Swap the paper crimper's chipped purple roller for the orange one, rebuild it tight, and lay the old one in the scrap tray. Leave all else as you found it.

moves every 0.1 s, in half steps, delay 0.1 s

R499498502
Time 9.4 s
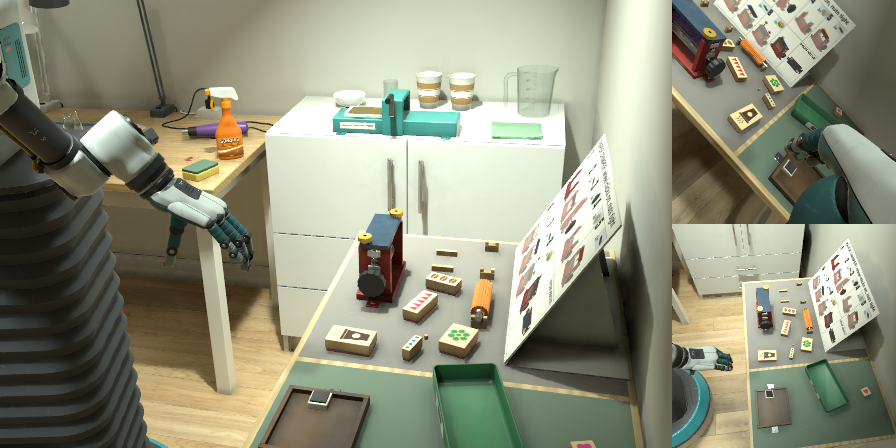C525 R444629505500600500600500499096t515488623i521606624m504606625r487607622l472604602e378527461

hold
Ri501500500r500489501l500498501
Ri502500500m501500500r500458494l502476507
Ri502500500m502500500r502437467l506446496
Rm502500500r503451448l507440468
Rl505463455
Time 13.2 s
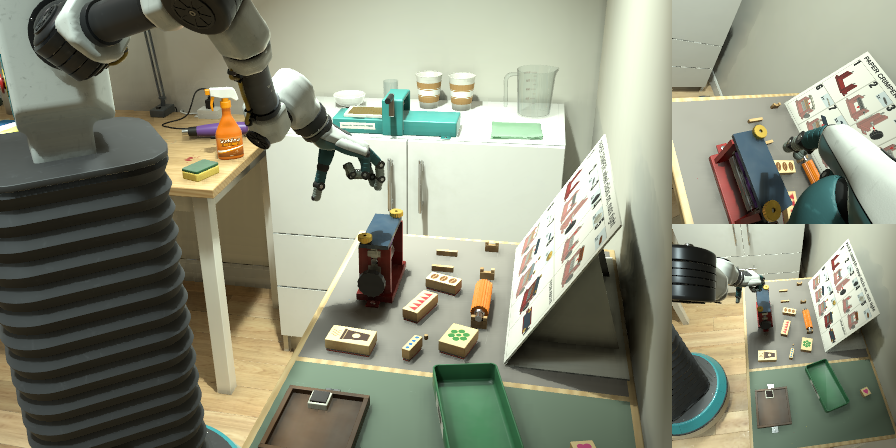C525 R499628569501600502592498539096t515488623i523606624m506606625r490540566l478539560e455528499

R510484490511514493500
R514482487511516493500
R515482486514518492500
R516480484515520490500
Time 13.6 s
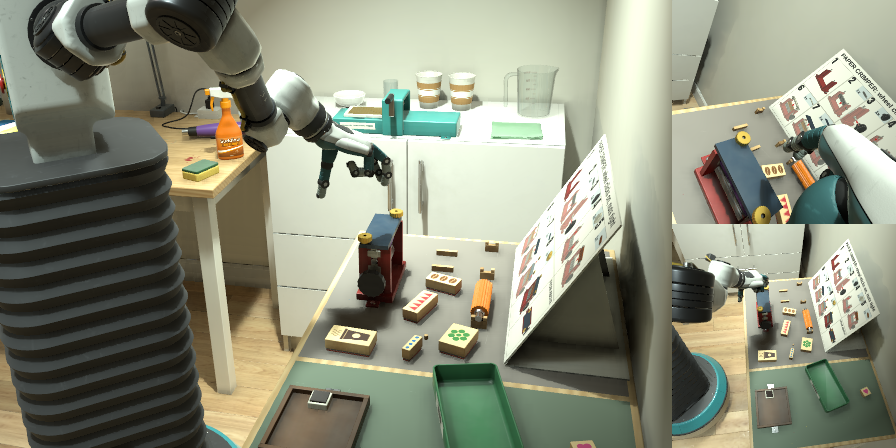C525 R502625566506599509595491529096t515488623i523606624m506606625r490540566l478539560e451532493

R518478481518522489500
R518478481518524489500
R518478478520526489500
R519476476521528487500
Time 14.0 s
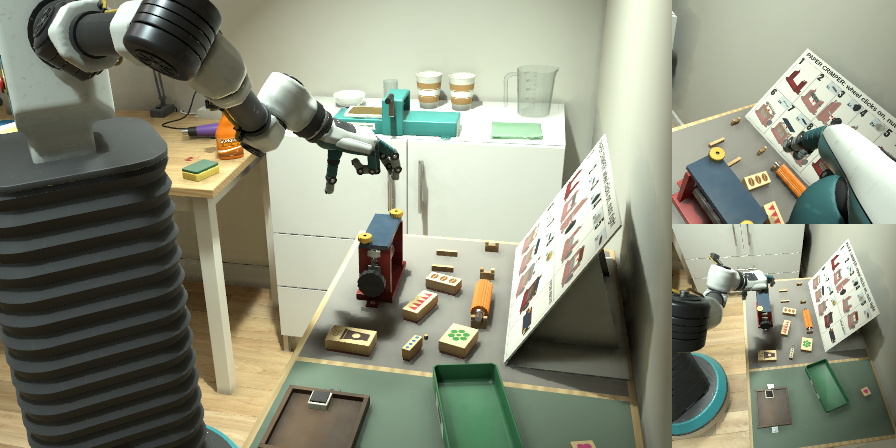C525 R506621562515597519597482513096t515488623i523606624m506606625r490540566l478539560e445540485

R518476473523528488500
R516476472525530489500
R514478471526532487500
R513478470526534487500
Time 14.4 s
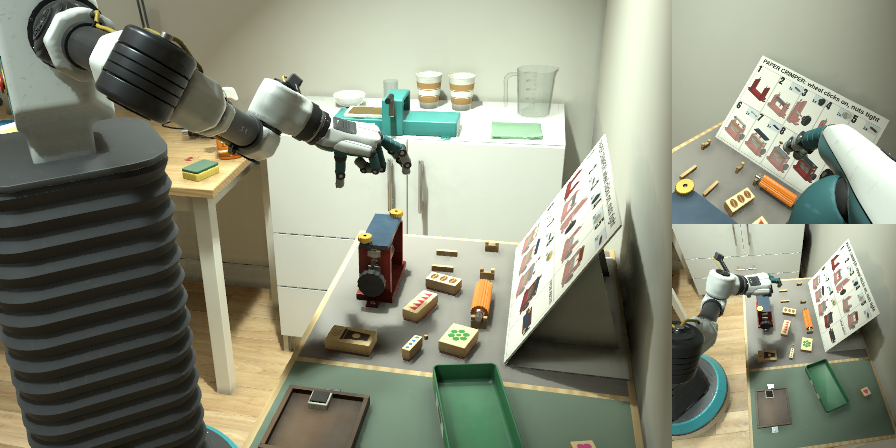C525 R510616557528591530596474490096t515488623i523606624m506606625r490540566l478539560e437552478

R510480467528534488500
R507480467530536488500
R505484468532536489500
R503486467532538489500
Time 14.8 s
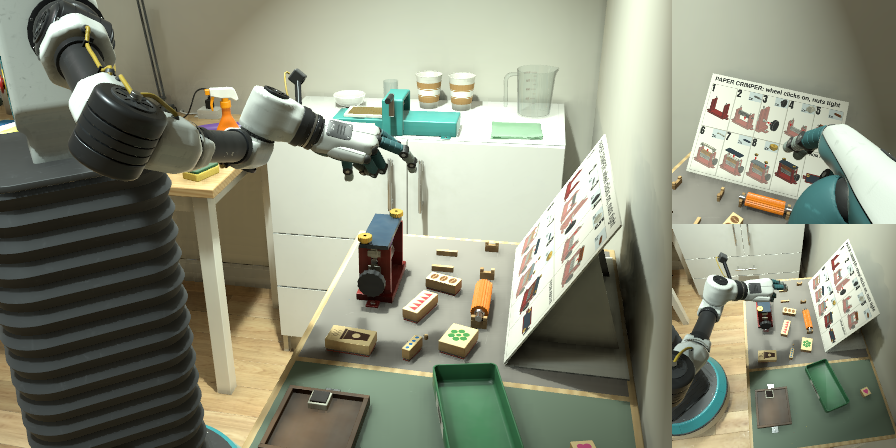C525 R513612550544581539588471462096t515488623i523606624m506606625r490540566l478539560e426569475

R500490468532538489500
R499492467530538488500
R499496467528538491500
R499500467523538492500
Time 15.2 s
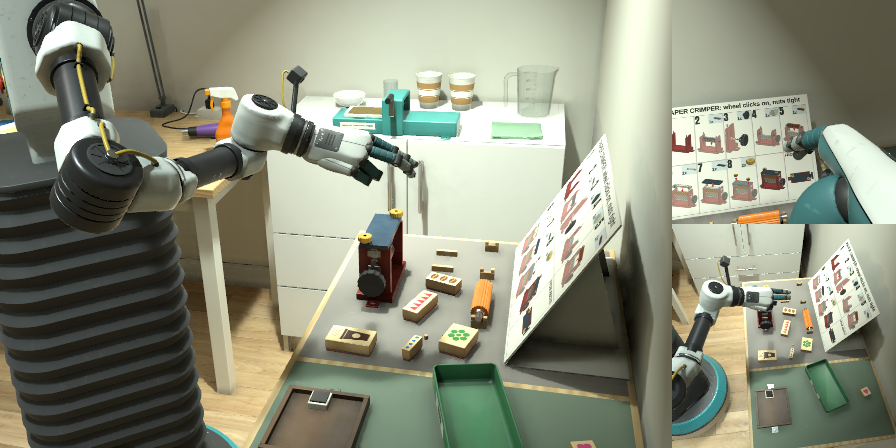C525 R513609543561567542571476434096t515488623i523606624m506606625r490540566l478539560e416587477

R498506468519536495500
R496512472514534496500
R496516475509534501500
R495522481503530506500
